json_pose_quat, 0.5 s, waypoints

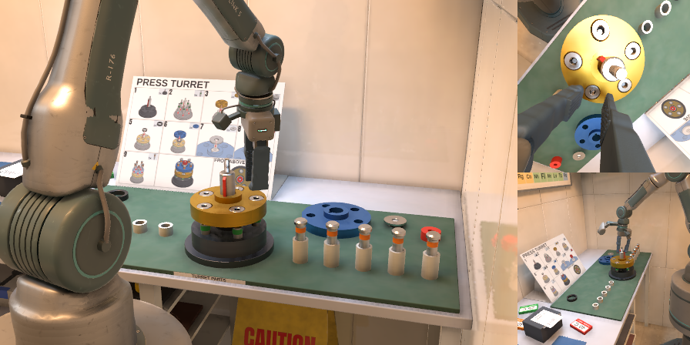R 521 34 156, 11 11 -99, 71 69 16, 34. Base. Camera -405 -563 556, 80 50 -34, 53 -85 -1
{"arm": {"position": [0.521, 0.034, 0.156], "rotation": [0.032, 0.386, 0.919, 0.073], "gripper": 0.034}, "base": [0.000, 0.000, 0.000]}

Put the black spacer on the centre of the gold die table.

{"arm": {"position": [0.570, 0.123, 0.172], "rotation": [0.022, 0.281, 0.957, 0.067], "gripper": 0.069}, "base": [0.001, 0.000, 0.000]}
